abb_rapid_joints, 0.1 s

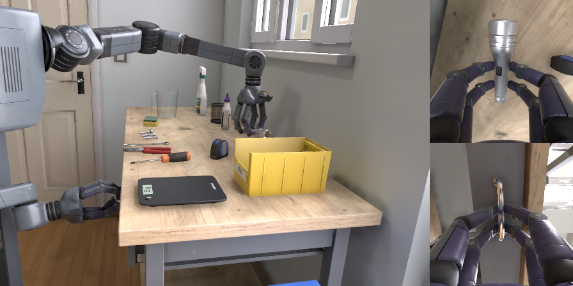R joints 0 22 -93 104 68 39 -70, 214 295 800, 54 83 12, -9 -9 99, 0, tips 22 -9 175, 22 8 175, -22 7 175, -22 -6 175. L joints 33 101 -48 69 -76 80 -135, 445 762 973, 0 0 -100, -26 -97 0, 23, tips 22 21 175, 22 -21 176, -22 -22 176, -22 21 176. Torso joints 646. Camera 1007 -432 1284, -49 83 -27, 85 53 5
T_ROB_R: MoveAbsJ [0.0,21.7,-93.2,104.4,67.9,39.0,-70.3], vmax, fine, tool0;
T_ROB_R: g_MoveTo 0.0;
T_ROB_R: Set_thumb [22.1,-9.0,174.9];
T_ROB_R: Set_index [22.1,7.7,175.3];
T_ROB_R: Set_middle [-22.1,7.4,174.5];
T_ROB_R: Set_ring [-22.1,-6.0,174.5];
T_ROB_L: MoveAbsJ [32.6,101.5,-47.9,68.9,-75.6,80.0,-134.8], vmax, fine, tool0;
T_ROB_L: g_MoveTo 23.2;
T_ROB_L: Set_thumb [22.1,21.4,175.5];
T_ROB_L: Set_index [22.1,-21.0,175.6];
T_ROB_L: Set_middle [-22.1,-21.7,175.7];
T_ROB_L: Set_ring [-22.1,21.4,175.6];
Set_torso [646.0];

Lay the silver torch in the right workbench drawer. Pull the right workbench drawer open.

T_ROB_R: MoveAbsJ [-5.4,28.7,-90.4,113.5,76.1,33.5,-80.1], vmax, fine, tool0;
T_ROB_R: Set_thumb [22.1,4.9,167.9];
T_ROB_R: Set_index [22.1,-14.5,163.2];
T_ROB_R: Set_middle [-22.1,-14.0,163.5];
T_ROB_R: Set_ring [-22.1,15.3,163.2];
T_ROB_L: MoveAbsJ [33.9,106.3,-47.5,76.3,-74.4,82.0,-132.4], vmax, fine, tool0;
T_ROB_L: g_MoveTo 8.3;
T_ROB_L: Set_thumb [22.1,6.2,169.5];
T_ROB_L: Set_index [22.1,3.6,165.3];
T_ROB_L: Set_middle [-22.1,3.7,165.7];
T_ROB_L: Set_ring [-22.1,-3.7,165.5];
